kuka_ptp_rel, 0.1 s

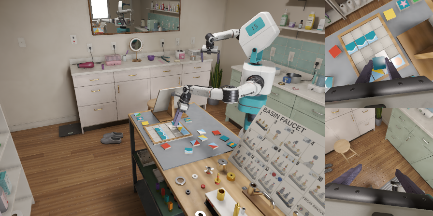R joints 149 23 -133 90 -60 104 -48, 441 -283 337, 0 -50 -87, -100 0 0, 128. L joints 109 69 -118 99 80 -69 56, 513 434 69, 27 12 -95, 41 -91 0, 46. Torso joints 374. Base. Camera 101 1706 850, 33 -83 -45, -93 -38 1

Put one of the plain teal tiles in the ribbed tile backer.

R: PTP_REL {A1 0.00, A2 -0.01, A3 0.00, A4 0.05, A5 0.00, A6 -0.03, A7 0.05}
L: PTP_REL {A1 -1.75, A2 -1.83, A3 0.76, A4 -7.41, A5 2.03, A6 0.91, A7 -2.21}
L: GRIP(36.3)
